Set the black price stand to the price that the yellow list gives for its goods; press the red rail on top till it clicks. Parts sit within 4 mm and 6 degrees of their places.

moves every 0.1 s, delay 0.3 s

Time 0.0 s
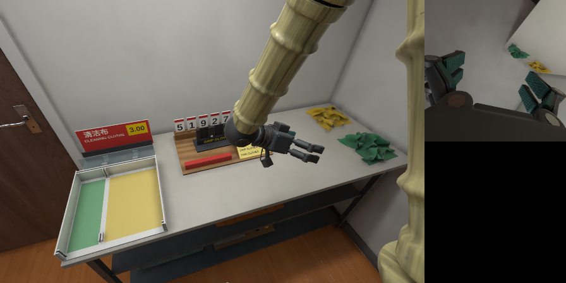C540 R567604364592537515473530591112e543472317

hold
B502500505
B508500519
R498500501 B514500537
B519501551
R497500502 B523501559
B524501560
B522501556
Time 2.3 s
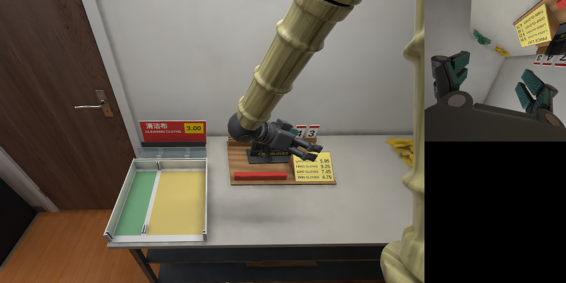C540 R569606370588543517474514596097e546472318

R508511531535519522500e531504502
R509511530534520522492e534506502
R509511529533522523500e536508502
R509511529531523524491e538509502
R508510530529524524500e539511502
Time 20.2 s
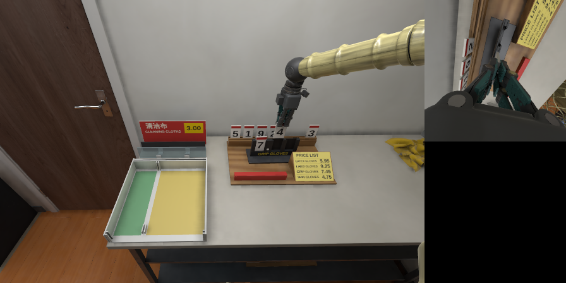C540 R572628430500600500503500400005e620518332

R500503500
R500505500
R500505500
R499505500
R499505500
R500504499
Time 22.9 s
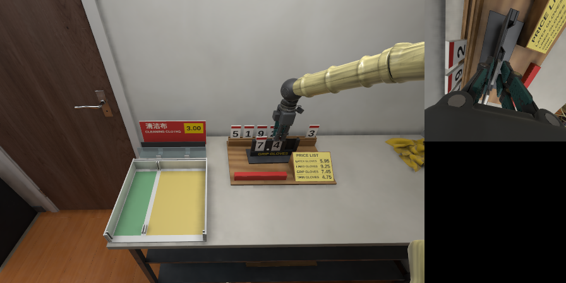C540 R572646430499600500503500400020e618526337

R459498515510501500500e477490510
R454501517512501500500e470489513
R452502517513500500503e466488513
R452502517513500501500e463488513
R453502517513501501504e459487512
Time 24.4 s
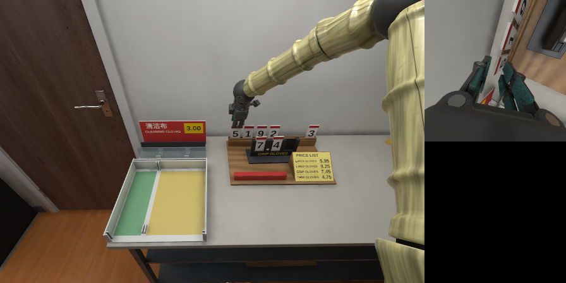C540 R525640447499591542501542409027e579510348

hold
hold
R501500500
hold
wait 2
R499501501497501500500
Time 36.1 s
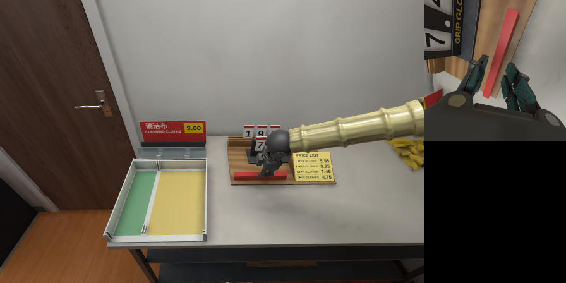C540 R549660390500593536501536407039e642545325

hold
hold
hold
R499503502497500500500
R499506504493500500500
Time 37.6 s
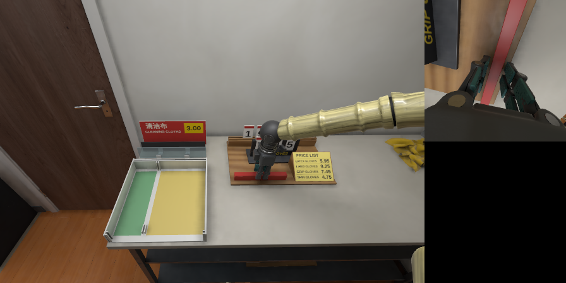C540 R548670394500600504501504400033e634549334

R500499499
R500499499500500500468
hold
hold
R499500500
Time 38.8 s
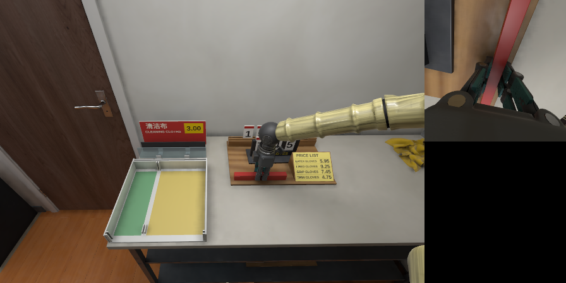C540 R548673394500600500501500400021e633552337

R511458516513500500500e519487477
R514462520516499499500e519490477
R516464524516499499500
R517466528514499500500
R520472534509499500500
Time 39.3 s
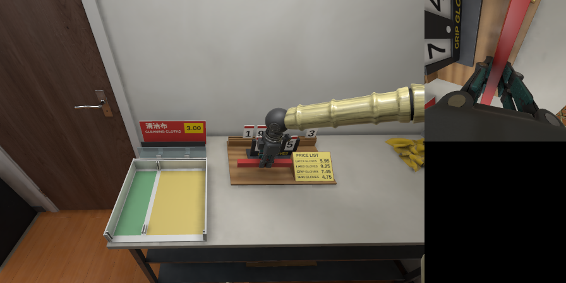C540 R552654399499599514501514401021e640544328

R522480538
R522489540497500500500e494500507
R520494538494499500500e490503513
R515497528495499500500e491502511
R509497517498500500500e493501508
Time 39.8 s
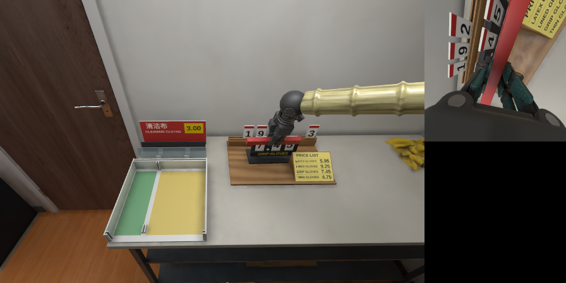C540 R563638416499594533503533406021e645541321

R504498507499500499500e497501504
R501498502e499500501
hold
hold
hold
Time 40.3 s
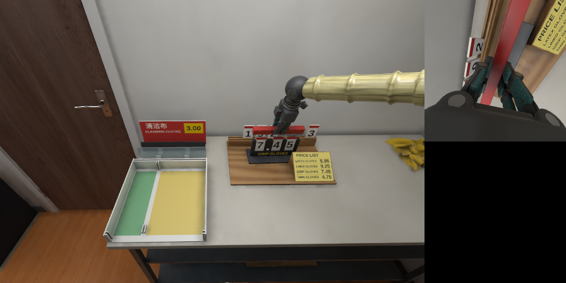C540 R570637430499597526503526403021e641542325

hold
R499505498496501499500
R499511496493501498500
R498514496492500498500
R498513496493500499500
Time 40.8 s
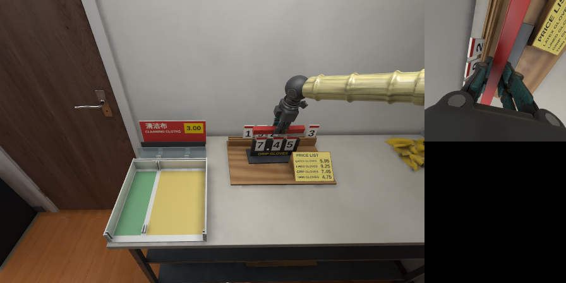C540 R570636430499597525503525403021e641542325

R499511497496500499500
R500510499
R499508500
R499505500
R501502501499500500500
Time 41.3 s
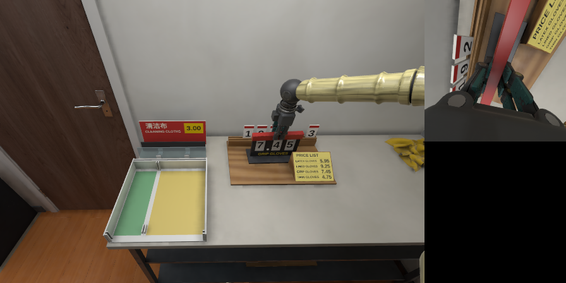C540 R570644428502599514503514401021e636542330

R502500502498500500500
R501501503494500501500e496506506
R501502503491500501500
R500504502493500501500
R500506501496500500500
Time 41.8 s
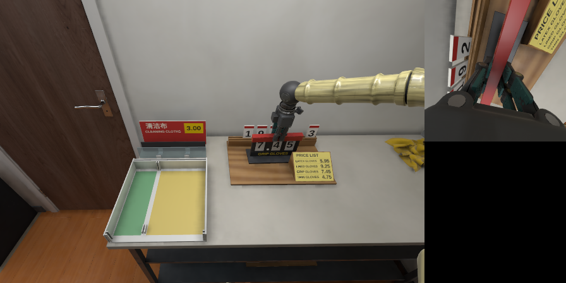C540 R570646429501599511503511401021e635543332

R500507500498500500500
R500511499
R500514499
R500517499
hold
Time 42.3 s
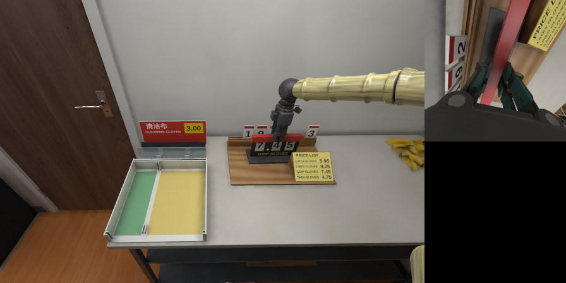C540 R570647430500600500503500400021e632546336

hold
R501510499
R501503499e502502499
R500500499e502502499
R500497499
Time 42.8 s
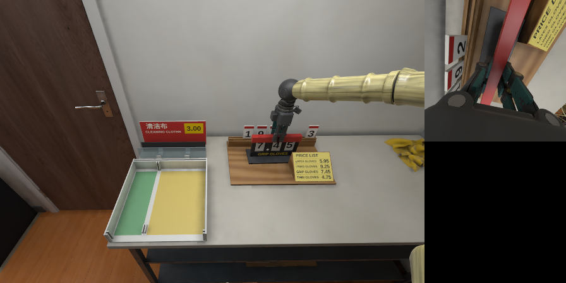C540 R570647430500600500503500400021e632546337

hold
hold
R500497499500500500504
R500498499500500500515
hold
hold
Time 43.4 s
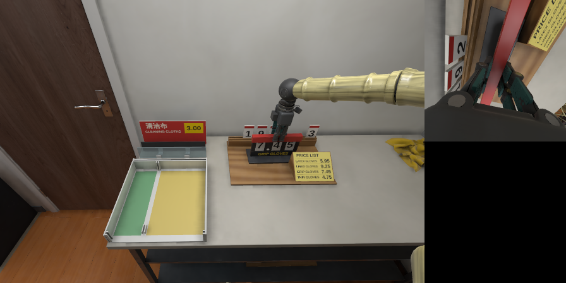C540 R570647429500600500503500400021e632546335

hold
R499498500500500500504
R499490500
R499480499500500500507
R499471494502500500500e507489490
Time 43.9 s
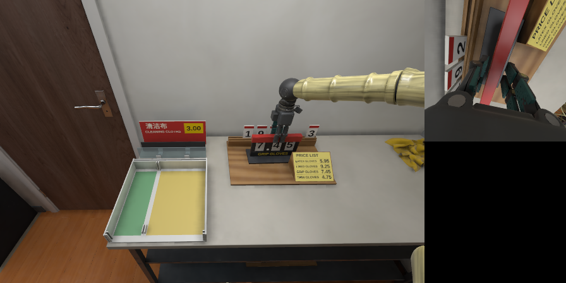C540 R570647429500600500503500400037e632546335

R499468488505500500509e515488482
R500472478509500500500e524489472
R501479468513501500509e532493463
R500482463515500500500e536498458
R499482462516500500509e534503458
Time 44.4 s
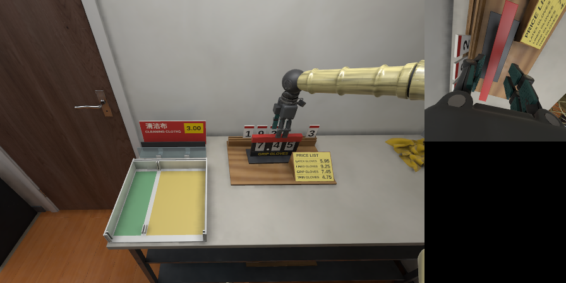C540 R570636427500600504503504400057e636541330

R499484464515500500500e532508459
R500485467513500500503
R500489476510500500500
R499494485506500500500
R499498494502500500500
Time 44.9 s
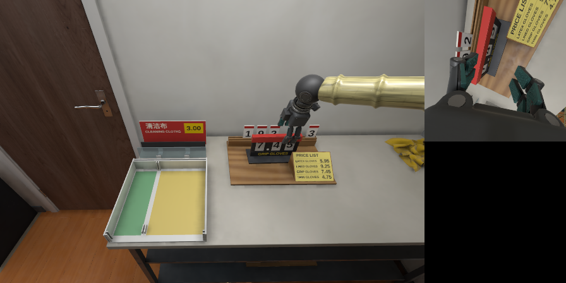C540 R570625408500595532503532405076e654541308

R499499499
hold
hold
hold
hold
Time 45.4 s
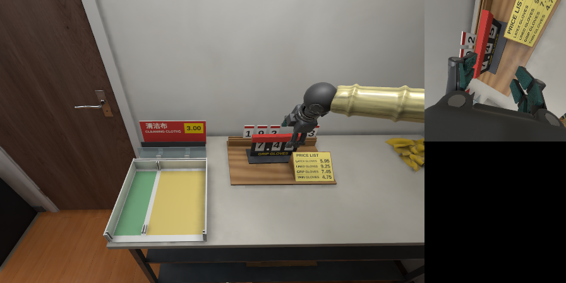C540 R571621400500591542503542409079e660544299

R500500500
hold
hold
R499500500
hold
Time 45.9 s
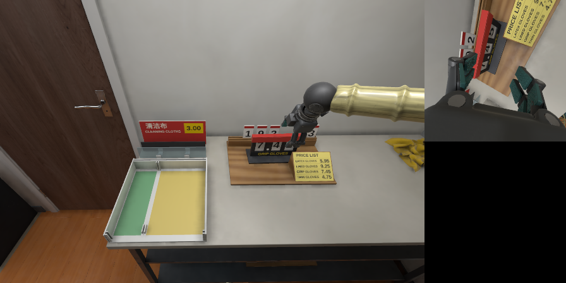C540 R571621400500591542503542409079e660544300

hold
hold
hold
hold
hold
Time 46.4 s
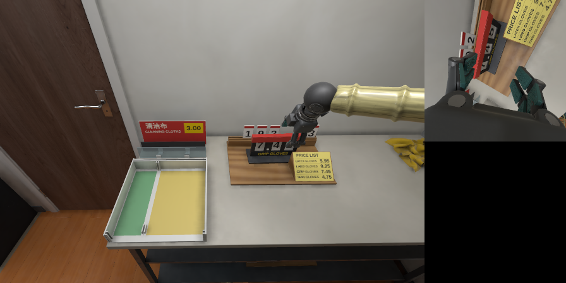C540 R571621400500591542503542409079e660544300

done
